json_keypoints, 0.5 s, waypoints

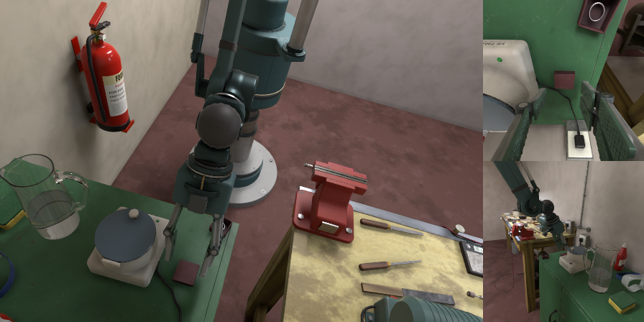R 440 841 812, 22 40 -89, -88 48 0, 71. Camera 510 1117 1465, -30 -60 -74, -95 26 17
{"arm": {"points": [414.0, 793.5, 919.4, 480.1, 819.6, 812.4, 399.8, 863.1, 812.4]}}

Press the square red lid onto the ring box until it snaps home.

{"arm": {"points": [418.0, 804.2, 878.3, 484.1, 830.3, 771.3, 403.8, 873.8, 771.3]}}
